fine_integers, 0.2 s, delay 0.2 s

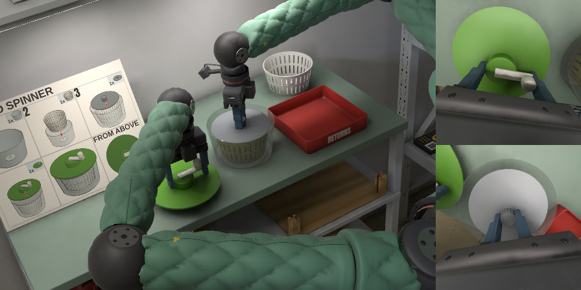R 701 2 965, -1 0 -100, 45 -89 0, 26. L 721 196 907, 0 0 -100, -39 -92 0, 84. Camera -256 1076 1963, 56 -57 -60, -77 -63 -11
70057,203,96457,30530,7338,-97,2648,72069,19640,90688,-30788,6176,0,8359

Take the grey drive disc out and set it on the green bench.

73591,-2617,100791,30532,7337,-78,25,72028,19653,90760,-30786,6193,-9,7379
